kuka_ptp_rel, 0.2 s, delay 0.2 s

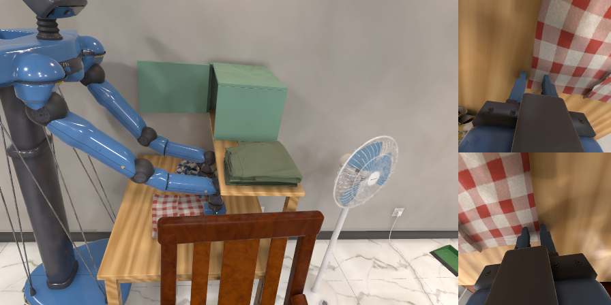R joints -7 43 37 0 -82 -87, 643 -148 13, -5 0 -100, 100 6 -5, 24. L joints -12 37 48 1 -87 -66, 615 94 13, -5 -1 -100, -98 -20 5, 34. Torso joints 657. Base. Camera 528 -1119 932, 14 87 -47, 99 -10 10

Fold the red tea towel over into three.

R: PTP_REL {A1 0.09, A2 -0.42, A3 0.71, A4 0.08, A5 -0.74, A6 -0.11}
R: GRIP(7.6)
L: PTP_REL {A1 0.19, A2 -0.19, A3 0.23, A4 0.53, A5 -0.45, A6 -0.19}
L: GRIP(7.0)
